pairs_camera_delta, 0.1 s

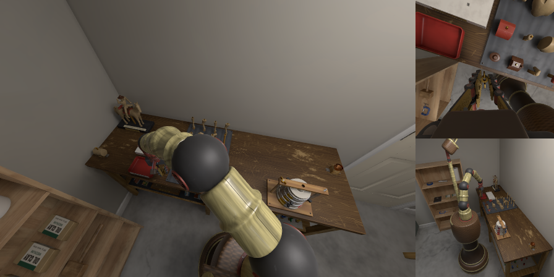R -252 187 845, -1 61 79, 99 -9 8, 16. Base. Head 16 52. Camera 1766, 0 -61 -79

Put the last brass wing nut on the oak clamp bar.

position x=+0 y=+0 z=+0 grip=-7 | base forward=-2 left=-43 turn_left=+0.0
